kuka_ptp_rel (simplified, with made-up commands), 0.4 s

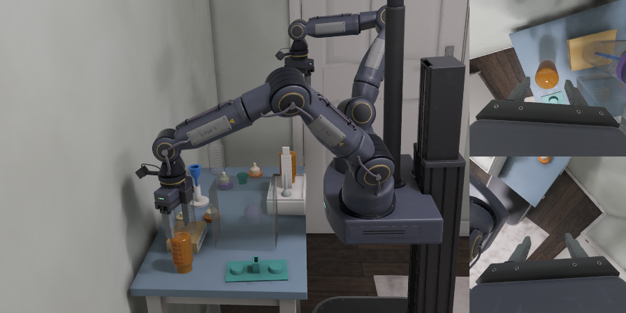R joints -17 -23 -25 111 -29 87 -51, 278 -379 1080, 0 0 -100, 71 -71 0, 70. L joints 13 37 2 70 -22 68 -24, 583 364 931, 0 0 -100, -32 -95 0, 71. Torso joints 487. Base. Camera 249 1444 1571, 15 -91 -38, -99 -13 -7

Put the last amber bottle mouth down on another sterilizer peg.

L: PTP_REL {A1 1.14, A2 1.78, A3 -0.43, A4 2.12, A5 -0.31, A6 -4.16, A7 0.08}
